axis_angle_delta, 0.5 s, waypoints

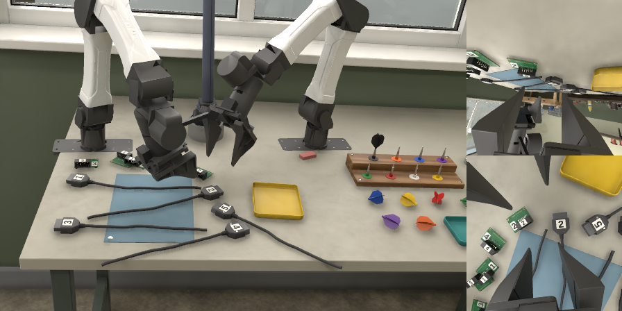R 287 -78 863, -15 29 -95, 89 45 0, 50. L 230 8 860, 55 -50 -67, 69 73 2, 69. Camera 1352 -203 1500, -86 18 -49, 16 98 8

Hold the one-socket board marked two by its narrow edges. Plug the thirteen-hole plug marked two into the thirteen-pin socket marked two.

right position: 2.2 4.5 -1.0; rotation: 0.82 0.34 -0.47 10.8
left position: -3.5 -3.0 -1.0; rotation: 0.26 0.60 0.76 0.4
